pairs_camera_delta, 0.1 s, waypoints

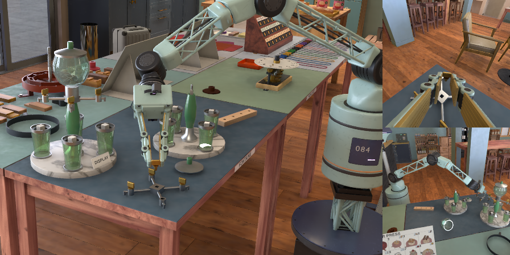R -105 88 1512, 8 83 -55, -99 2 -12, 23. Camera 738, 5 -93 -36

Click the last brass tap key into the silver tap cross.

position x=+19 y=+65 z=-32 rotation rx=-2.0 ry=+0.1 rz=+1.0 grip=-5
